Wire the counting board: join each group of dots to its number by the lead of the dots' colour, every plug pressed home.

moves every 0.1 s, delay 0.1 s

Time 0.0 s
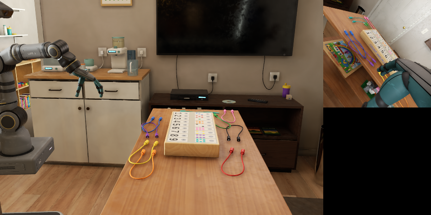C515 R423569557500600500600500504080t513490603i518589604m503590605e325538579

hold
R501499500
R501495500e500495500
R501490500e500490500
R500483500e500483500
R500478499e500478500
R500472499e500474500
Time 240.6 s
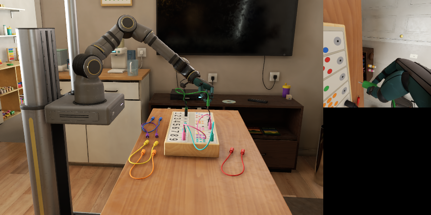C515 R551584577504570429600500506001t514530604i513549605m506538552e459504611

R501527498t501523490i504477489
R500518499t500515495i503484494
Rt500513496i502486495
hold
Rt501514495
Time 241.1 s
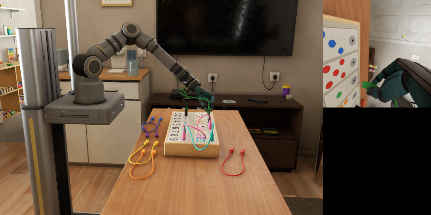C515 R552591577505569428600500507002t514529605i513549605m506538552e462509614

hold
hold
R500501500501500500500
R500503501503500500500
R500506501t500513496i502487495
R500508500
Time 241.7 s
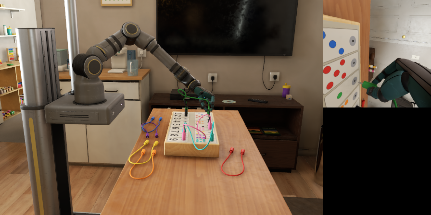C515 R552592577505570429600500507002t514529604i513549605m506538552e462509614

R499509499
R500508499
R500506499t501513495i502488495
hold
Rt501514495i502486495
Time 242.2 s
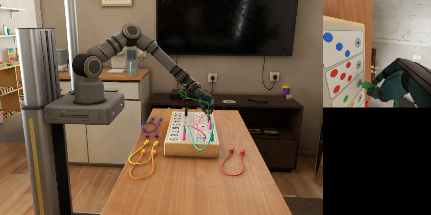C515 R552595577505571430600500507002t513529605i513549605m506538552e462511615

Rt502516494i503483494
Rt502519493i503481492
Rt503521491i504478490
R499503498t503525488i502474486
R498505498t505526488i499474485
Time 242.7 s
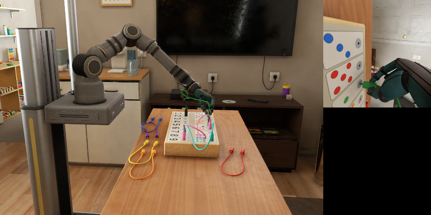C515 R552595577505571430600500507001t512530604i520549606m506538552e462511615

R498507498
R498509498i504474486
R499510498t507527487i505475487
R499510498
R499510498
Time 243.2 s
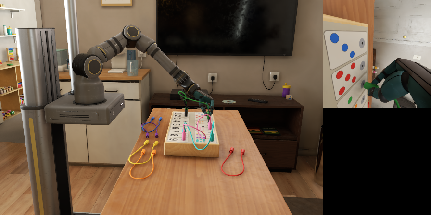C515 R551597577505571430600499507001t511530604i513549605m506538552e463513616

R499511498
R499511497t509526487
R499509497
hold
hold
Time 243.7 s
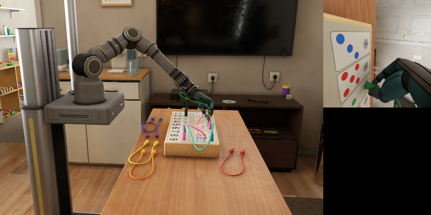C515 R551598577505571430600499507001t511531604i513550605m506538552e463514617

R499504498t505513495i502486495
R499501498t500500501i500499500
R499499498t500499500i500501500
R499497497t500499500i500501500
R499496497t500498499i500501499
R499494499t500497500i500501500
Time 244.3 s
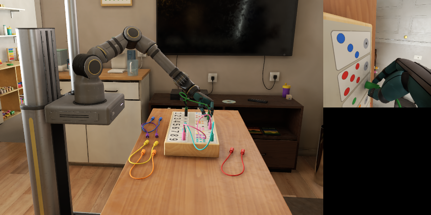C515 R551598577505571430600500507004t510529604i513553606m506538552e463514617

R499489506t501491500i500507499m500499504
R499483512502500500500i500508500m500500504
R497478514507500500500t502494501i500506500m500500505
R496476511513500501500i500501500m499500505
R494476506518501501500t501499500
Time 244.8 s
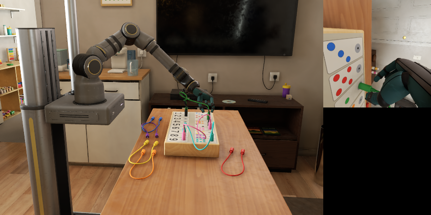C515 R550592581505575434600500507017t512520605i513561605m506538558e460507614

R493476503522500502500m500499504
R493477502523500502500i500499500m500499503
R493476501524500502500m500500501
R493475501524500501500m500500501
R493472501523500501500
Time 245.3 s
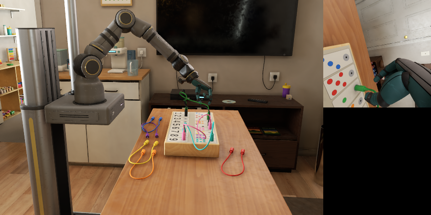C515 R548584583503590456600500506016t512520604i513560605m505537562e458495601

R494467501521500501500
R494462501519500501500
R494461501517500501500
R495463501514500501500
R496474501509500501500
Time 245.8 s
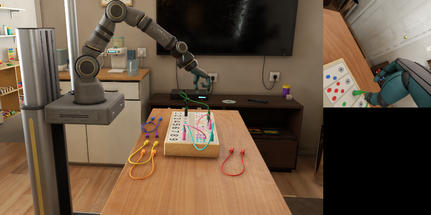C515 R545571584502598482600499506015t512520604i513559605m505537562e452486583

hold
hold
R500499499501500500500
hold
hold
